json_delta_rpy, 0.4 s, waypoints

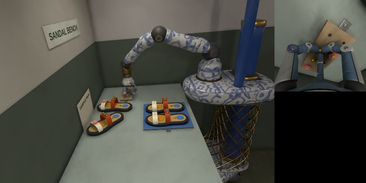R 608 -108 16, 0 0 -100, 100 -1 0, 9, tips 0 -13 132, 10 6 132, -11 6 132. Base. Camera 447 1107 638, 7 -89 -44, -100 -4 -9

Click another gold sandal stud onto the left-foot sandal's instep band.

{"arm": {"position": {"x": -6.7, "y": 9.8, "z": 22.1}, "rotation": {"roll": 0.0, "pitch": 0.0, "yaw": -0.5}, "grip": 0.00, "thumb": {"thumb_x": 0.0, "thumb_y": 5.4, "thumb_z": -3.4}, "index": {"index_x": -7.2, "index_y": -4.3, "index_z": -5.5}, "middle": {"middle_x": 6.7, "middle_y": -3.7, "middle_z": -4.3}}, "base": {"forward": 0.1, "left": 0.0, "turn_left": 0.0}}
